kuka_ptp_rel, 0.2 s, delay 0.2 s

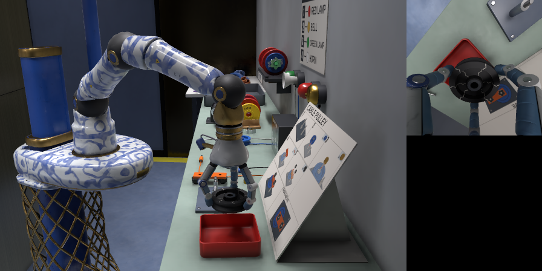R joints 25 54 23 60 -19 70 -51, 644 -138 952, -1 1 -100, 68 74 0, 83, tips 0 -49 146, 43 25 146, -43 25 146. Torso joints 555. Base. Camera 1038 -883 1345, -51 82 -27, 85 52 -3

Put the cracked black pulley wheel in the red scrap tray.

PTP_REL {A1 -0.15, A2 1.33, A3 -0.18, A4 -1.31, A5 -0.11, A6 -0.06, A7 -0.32}
GRIP(68.2)
